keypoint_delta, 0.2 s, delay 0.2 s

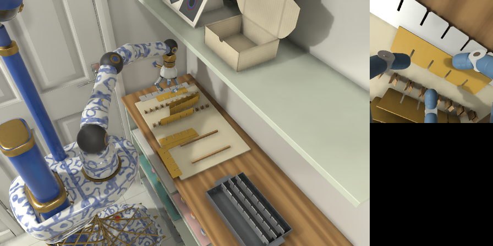R -106 1069 1295, -9 100 -4, 89 10 45, 57, tips 0 -37 138, 32 19 138, -31 18 138. Base. Camera 1126, -1 72 70, 100 1 0

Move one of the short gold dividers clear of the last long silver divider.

R505511493491499505499500509t500499500i500500500m500500500 B500500500
